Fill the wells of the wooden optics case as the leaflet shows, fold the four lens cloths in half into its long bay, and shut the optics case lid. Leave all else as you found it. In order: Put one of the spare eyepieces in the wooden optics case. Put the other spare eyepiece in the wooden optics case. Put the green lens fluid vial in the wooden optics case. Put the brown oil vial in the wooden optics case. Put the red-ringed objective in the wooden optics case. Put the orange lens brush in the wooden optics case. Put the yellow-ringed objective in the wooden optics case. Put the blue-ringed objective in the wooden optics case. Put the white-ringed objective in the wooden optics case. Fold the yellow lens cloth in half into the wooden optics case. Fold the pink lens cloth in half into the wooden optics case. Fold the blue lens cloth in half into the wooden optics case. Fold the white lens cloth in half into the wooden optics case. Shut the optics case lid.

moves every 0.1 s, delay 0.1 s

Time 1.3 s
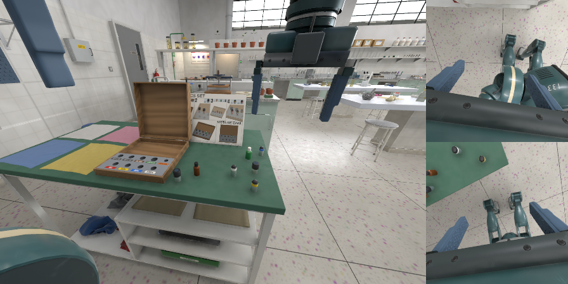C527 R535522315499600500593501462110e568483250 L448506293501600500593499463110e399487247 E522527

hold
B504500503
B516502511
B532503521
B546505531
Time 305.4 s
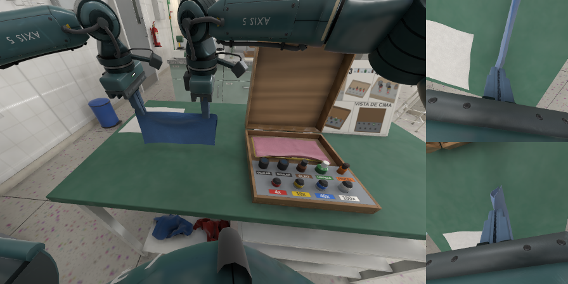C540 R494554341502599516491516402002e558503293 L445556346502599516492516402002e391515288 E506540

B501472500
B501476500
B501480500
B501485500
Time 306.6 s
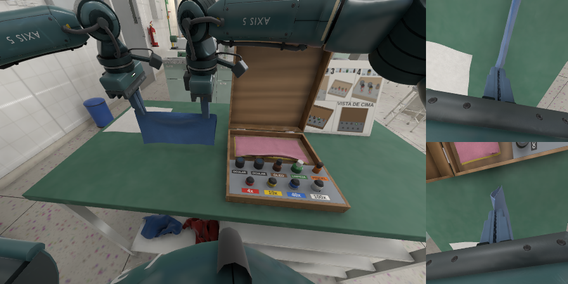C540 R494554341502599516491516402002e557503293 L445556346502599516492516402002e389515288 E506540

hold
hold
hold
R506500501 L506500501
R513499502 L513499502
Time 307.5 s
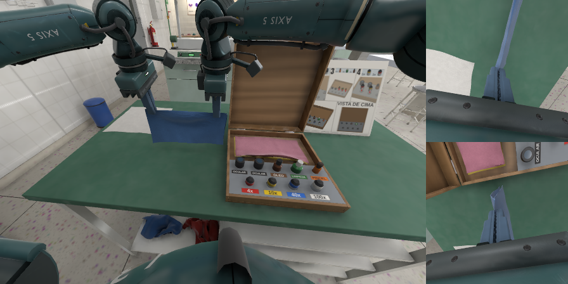C540 R505554342502599517491517402002e566502292 L456555348502598517491518402002e396513293 E506540

R530499504 L530499505501500500500
R529499504 L529499505502500500500
R530499505501500499500 L529499505502500500500
R530500504 L530500505502501500500
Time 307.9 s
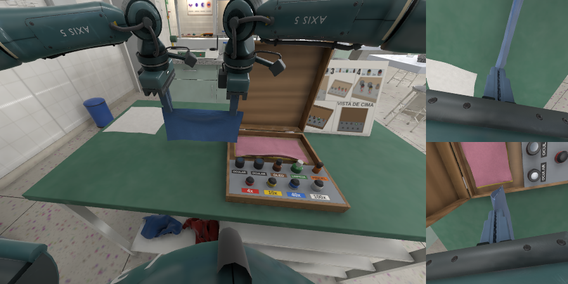C540 R517554344502598519490519402002e576503290 L468555350502598519491519402002e405510298 E506540

R530499504501500500500 L530499505
R530499504501500500500 L529499504
R530500504502500500500e521500490 L529500504501500500500e524493508
R530500504 L529501505502500500500
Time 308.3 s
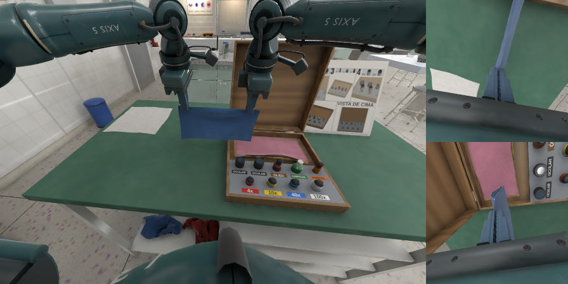C540 R530554346502598521491521403002e586503286 L481555352502598520490520403002e415508302 E506540

R530500504501501499500 L530500504
R530500504501501499500 L529500504502500500500
R530500503502500499500 L529500503502500500500
R530500503 L530500503502500499500
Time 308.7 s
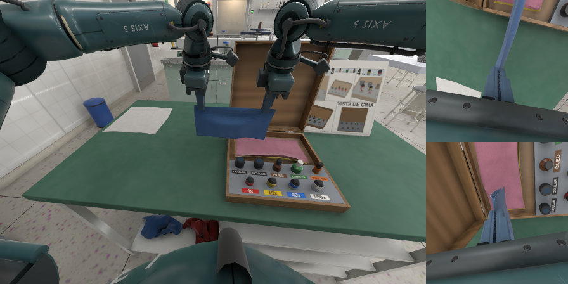C540 R542554347503597523490523403002e594505282 L493555353502597523490523403002e426507305 E506540

R530501503502500500500 L530501503502500499500
R530501504 L529501504502500500500
R530501505501500500500 L529501505
R530501505 L529501505501500500500
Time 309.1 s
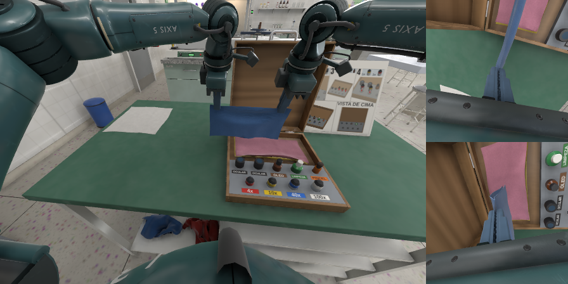C540 R555554349502597525490525404002e602507279 L506555355502597524490525404002e438507307 E506540

R530502506501500499500e512503491 L529502506
R529502507 L529501507501500500500
R528502509 L528502509
R527504511 L527504511
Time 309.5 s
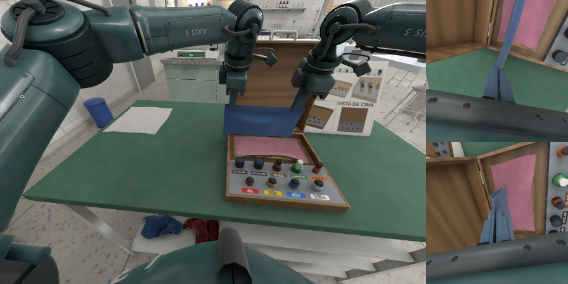C540 R567555352503597525491526404002e606509276 L518556357502597525490525404002e451509307 E506540

R526507514 L525507514
R523509516 L523508516
R517511516 L517510516
R510512514 L510511515
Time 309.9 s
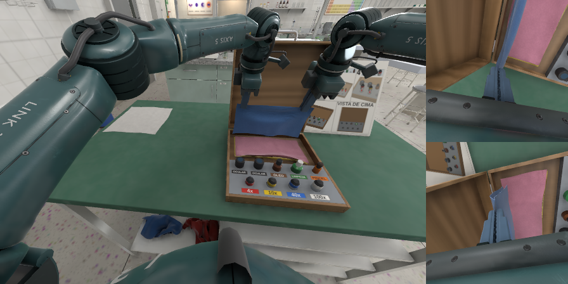C540 R576558358503597525490525404002e607513277 L527560363502597525490525404002e465514306 E506540

R505510511 L505510512
R502507507 L502507508
R501503503 L501504503
R500501501
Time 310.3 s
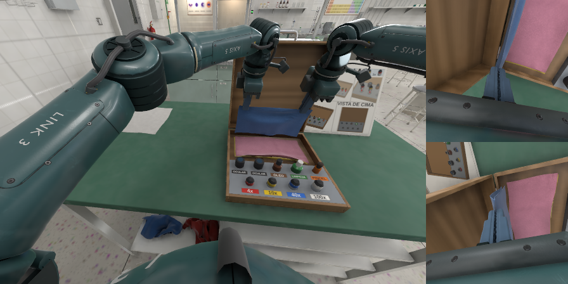C540 R578562361503597525490526404002e606514279 L529563367502597525490525404002e469518306 E506540

hold
hold
hold
hold
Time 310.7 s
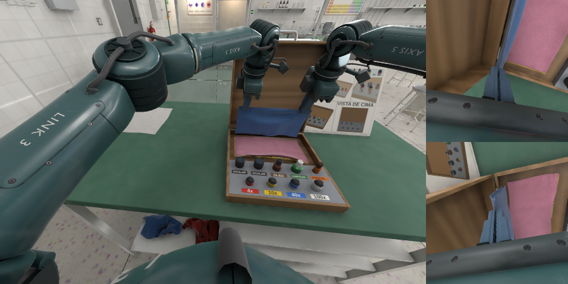C540 R578562361503597525490526404002e606514279 L529563367502597525490525404002e469518306 E506540

hold
hold
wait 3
R500501500
R501502501 L500502501
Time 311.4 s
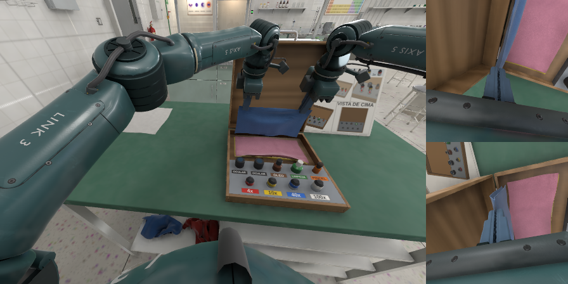C540 R577562361503597525490526404002e606514279 L529563367502597525490525404002e469518306 E506540

R501504502 L499504502
R501506502500500501500 L499505503501500499500
R500506501 L499505502
R501506500 L499505501
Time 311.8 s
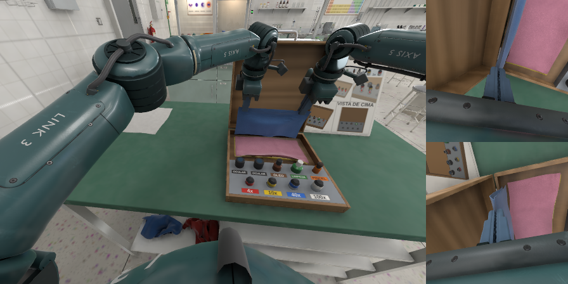C540 R578564362502597525490525404002e606516279 L529565368503597526491526404002e468518307 E506540

R501505500 L499506500
R501505499 L499505499
R500505497 L498505498
R500505496 L499505497
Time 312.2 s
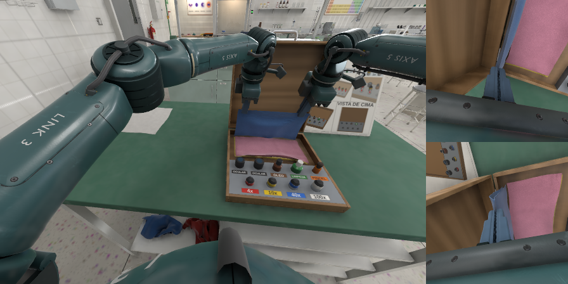C540 R578566361502597525490526404002e607516279 L528567367503596526491526404002e467519308 E506540

R500505496 L499505496
R501504496 L499504496
R500503495 L499503495
R500503495 L499503495
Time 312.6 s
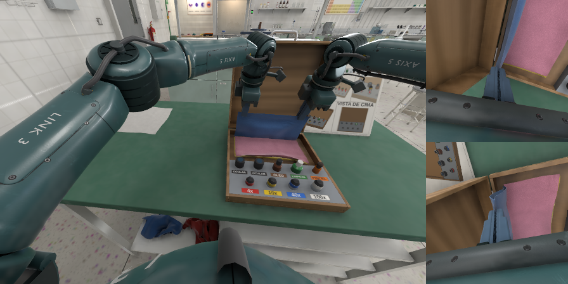C540 R577568359502597525490525404002e608517278 L528569365503596526490526404002e465519308 E506540

R500503495 L498503495
R500504495 L498504496
R500503495 L499504495
R501504495 L499504495
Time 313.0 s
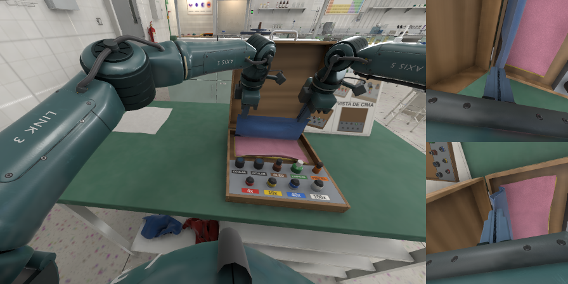C540 R577569357502597525490526404002e610517277 L528570363503597526491526404002e463518309 E506540

R501504495 L499504496
R500504495 L499504496
R500504496 L498504496
R500504496e501497497 L498504496
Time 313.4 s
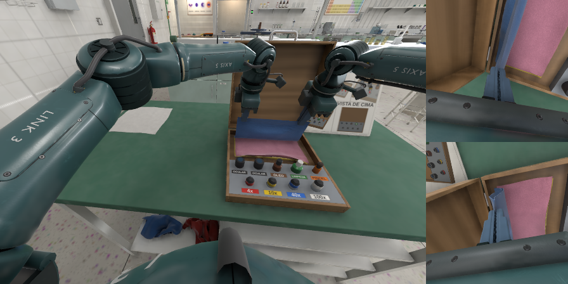C540 R577571356502597526490526404002e611518275 L528572361503597526491526404002e461518309 E506540

R501504495 L499504496499500501500
R501504495 L499504496
R501504496 L499504496
R500505496499500500500 L498504496500500500500
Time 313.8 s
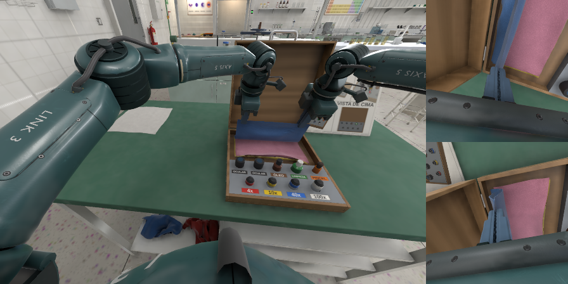C540 R577572354502597526490526404002e612517274 L528573360503597525490525404002e460519309 E506540

R500504495 L498504496
R501505495 L499504496
R501504495 L499505496
R501505495499500499500 L499505496499500501500
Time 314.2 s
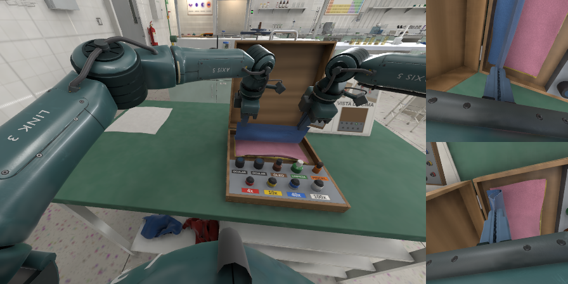C540 R576574352501597525490525404002e613518273 L528575358503597525490525404002e459519310 E506540

R501504496 L499505496
R501504496 L499504496
R500505495 L499504495
R500505495499500500500 L498504495499500500500
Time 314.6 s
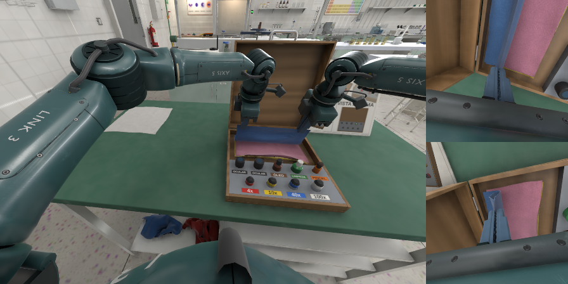C540 R576576350502597524490524403002e614518273 L527577356503597524490524403002e458519310 E506540

R501505496 L498504496
R501504496 L499505496
R501504495 L499505496
R500504495499500500500 L498505496499500501500
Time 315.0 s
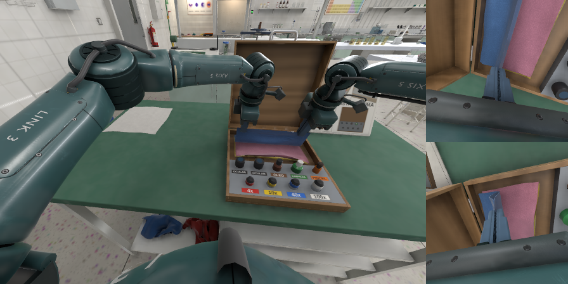C540 R576578348501597523490523403002e614519272 L527578354503597523490523403002e457519310 E506540

R500504496 L498504496
R500504496 L499504496
R501504495 L499504496
R501504495499501499500 L498505496
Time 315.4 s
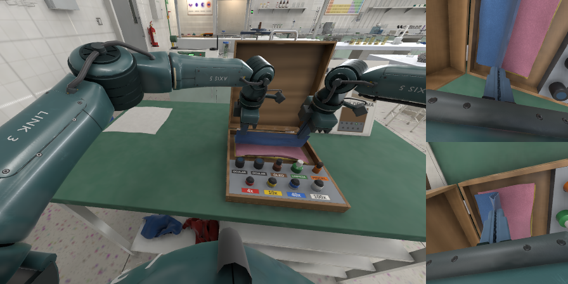C540 R576579346501597523490523403002e615520271 L527580352503597522490523403002e456520311 E506540

R500504496 L498505496499500500500
R500504496499500500500 L498505496
R501505495 L499504496
R501505495499500500500 L499504496499500501500
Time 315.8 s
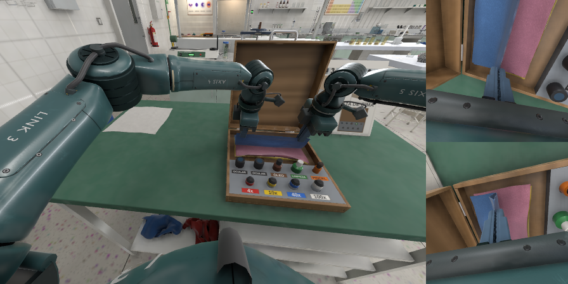C540 R576581345501598521490521403002e616520270 L527582351503598521490522403002e455520311 E506540

R501504496 L499504496
R500504496499500499500 L498505496
R501505495 L498505495
R501505495 L499504496499499500500
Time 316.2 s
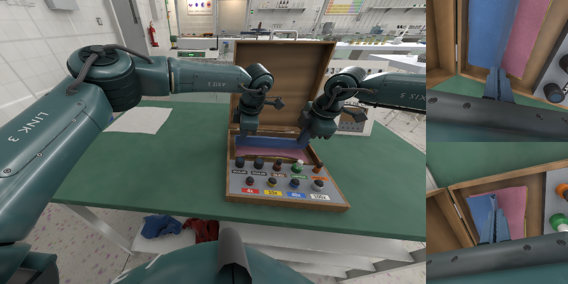C540 R576583343501598521490521403002e616521270 L527584349503598521490521403002e455521311 E506540

R501505495499500500500 L499504496
R501504495 L499504496499500501500
R500504495498500500500 L498505495
R500505495 L498505495499500501500
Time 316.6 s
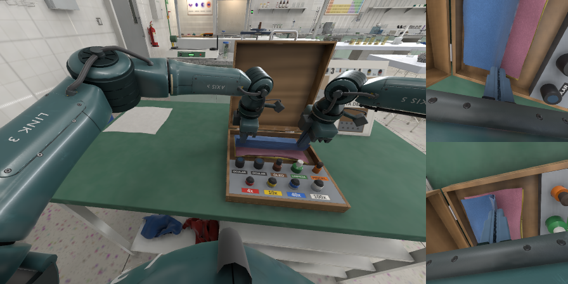C540 R575584341501598519490519402002e617521269 L527585347503598519490520402002e455521311 E506540

R500505495 L498505496
R501505495499500499500 L499504496
R501504495 L499504495499500501500
R501504495 L499505495
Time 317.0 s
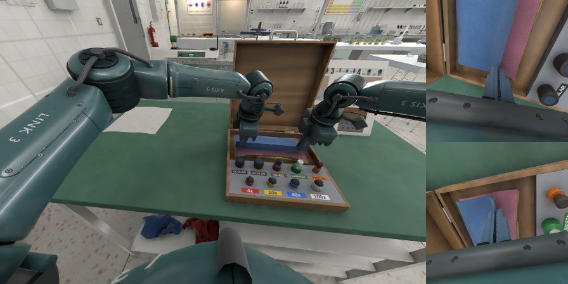C540 R575586339501598518490518402002e618522269 L526587345502598518490519402002e454522312 E506540

R501504495499500500500 L499505495498500500500
R501505495498500500500 L499504495
R500504495 L498504495
R500504495 L498504496499500501500
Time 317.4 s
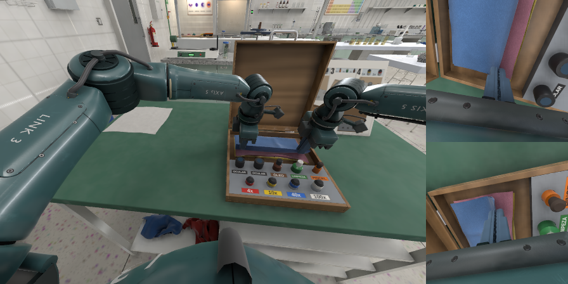C540 R575588337501599516490516402002e618523268 L526589343503599517490517402002e453522312 E506540

R501504495499501499500 L499504496
R501504495498500500500 L499505495498500501500
R501504495498500500500 L499505495
R501504495 L498504495498500501500
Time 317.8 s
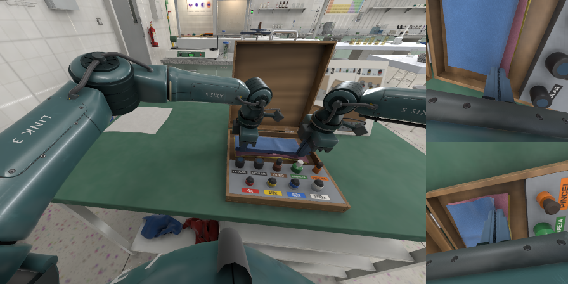C540 R575589335500599515490515402002e619523268 L526591341502599515490515402002e453523312 E506540

R501504496498500499500 L498503496
R500503497 L499503497
L499502499
R501501499
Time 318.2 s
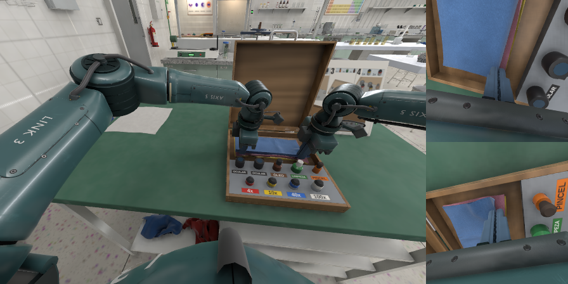C540 R575591334501599513490513401002e619524268 L526592340502599513490514401002e453523312 E506540

hold
L499500500
R501500500500500500522 L499500500500500500522
hold
hold
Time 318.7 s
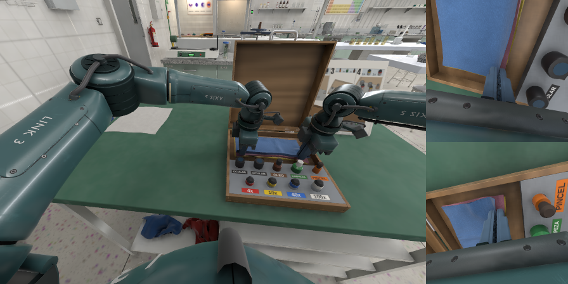C540 R575591334501599513490513401011e619524268 L526592340502599514490514401013e453523312 E506540

hold
hold
hold
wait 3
R500488498499500499500 L500488498499499501500
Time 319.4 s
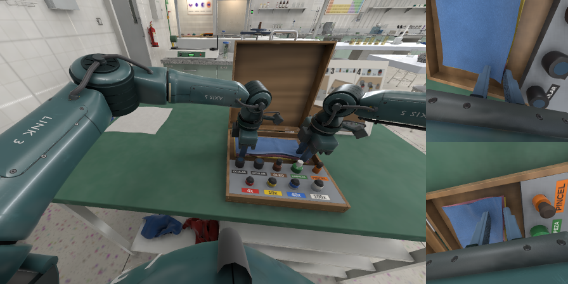C540 R575591334501599513490513401024e619524268 L526592340502599514490514401024e453523312 E506540

R500475496498500499500e498487497 L500475496498499501500
R499467496498500500500 L500467496497499501500
R499468496497500500500 L499468496496500501500
R500469497496500500500 L500469496496500500500
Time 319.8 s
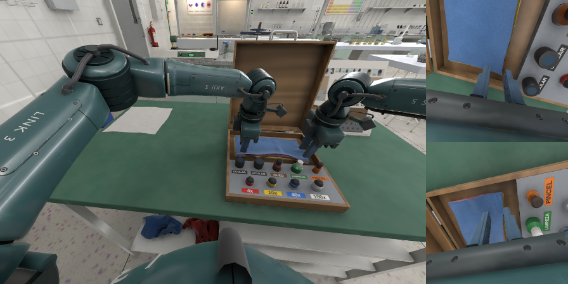C540 R575581333501599511490511401024e618519267 L526582339500599510491510401024e454519311 E506540

R500471497496500500500 L500472496496500500500
R500481498497500500500 L500481498
hold
hold
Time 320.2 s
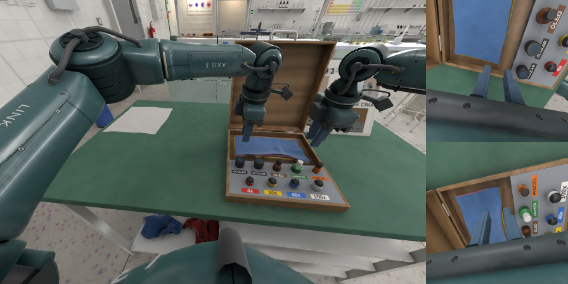C540 R575571331501600506490506401024e617516267 L525572337500600506490506401024e454516310 E506540

hold
hold
hold
R492496500500500501476 L495496499500500500476
R483490500 L489491499
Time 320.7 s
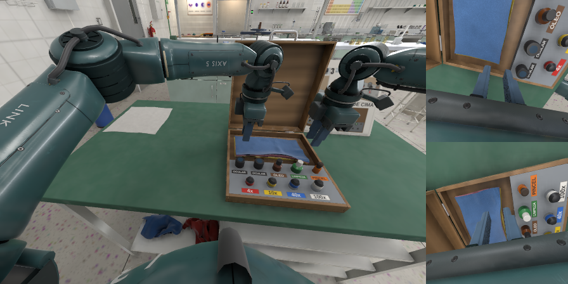C540 R574571331501600506490506401020e616516267 L525572337500600506490506401021e453515310 E506540

R471484500 L480485499
R463483501e480484515 L474483499
R458487502e476483518 L468487500
R457492504 L466492502
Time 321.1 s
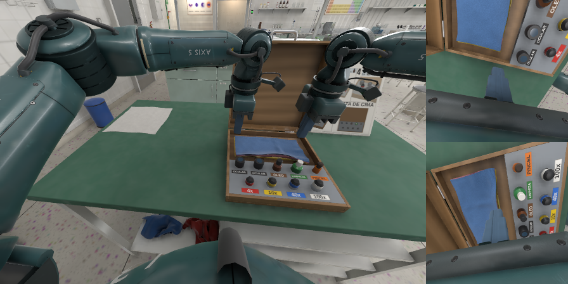C540 R560564332501600506490506401000e609510273 L515566337501600506490506401000e443512309 E506540

R456497506 L462497505
R456501507501501500500 L460501507500500500500
R456503508502501500500 L457504509501500500500
R457504510503500500500 L456505510502501500500e462501492
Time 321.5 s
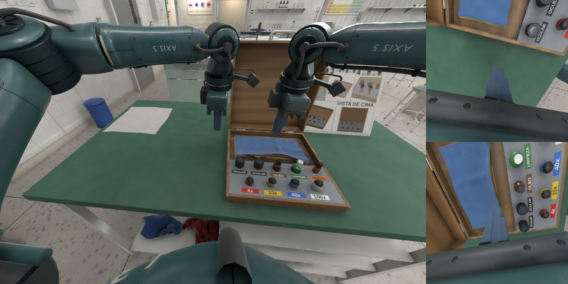C540 R541564335501600507489507401000e597508282 L498566340501600507490507401000e428512308 E506540

R459505511 L457505510502500500500
R459507512503500500500e467497517 L458505512503500500500
R459508514503500500500e465498516 L458507514503500500500
R460509515504500500500 L460510515503500500500
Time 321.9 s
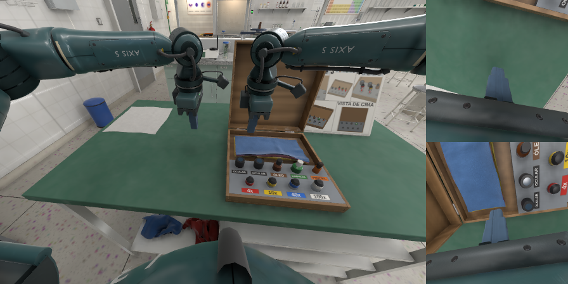C540 R524567340501599511489511401000e584507290 L481568345501599511490511401000e413514304 E506540

R462513519503500500500 L462514518503500500500
R466517521503500500500 L466517521503500500500
R472518521503499500500 L472518521
R478517519504499500500 L478517519502500500500
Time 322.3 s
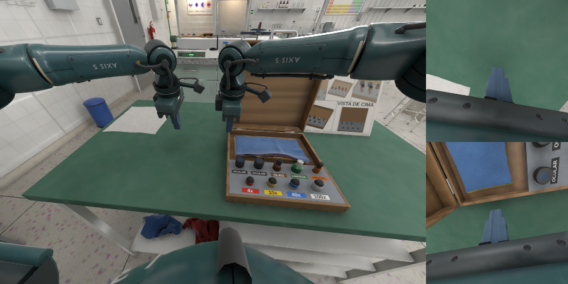C540 R510573348502599515490515402000e569511296 L466575353501599515490515402000e404519301 E506540

R484513514 L485512514502500500500
R490509509 L490508509502500500500
R495504504501500500500 L495504505
R499501502
